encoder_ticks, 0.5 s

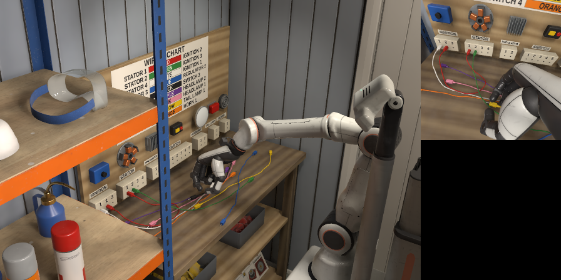R joints 0 -17 125 8 45 -1, 524 100 86, -2 43 -90, 97 -22 -13, 5, tips 25 47 154, 25 86 156, 8 61 105, -14 57 94, -30 56 84. Torso joints 276. Base. Camera -291 1284 1011, 50 -74 -45, -83 -56 1
2049,1851,3467,2138,2565,2033,5,25,47,154,25,86,156,8,61,105,-14,57,94,-30,56,84,276,0,0,2048

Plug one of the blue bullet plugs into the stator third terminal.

2194,1841,3535,2377,2730,1395,5,25,47,154,25,86,156,8,61,106,-14,57,94,-30,55,84,276,0,0,2048
